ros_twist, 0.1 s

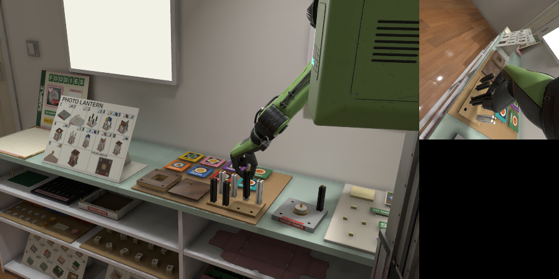R 240 -482 159, -17 -18 -97, 93 -35 -9, 6, tips 15 31 125, 16 60 125, 7 44 67, -10 42 60. Base. Camera 212 614 685, 12 -93 -35, -99 -14 1

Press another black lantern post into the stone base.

twist: {linear: {x: 0.000, y: 0.000, z: 0.000}, angular: {x: 0.00, y: 0.00, z: 0.00}}
gripper: {position: 0.000}
thumb: {thumb_x: 0.000, thumb_y: 0.000, thumb_z: 0.000}
index: {index_x: 0.000, index_y: 0.000, index_z: 0.000}
middle: {middle_x: 0.000, middle_y: 0.000, middle_z: 0.000}
ring: {ring_x: 0.000, ring_y: 0.000, ring_z: 0.000}
cmd_vel: {linear: {x: 0.000, y: 0.000}, angular: {z: -0.16}}
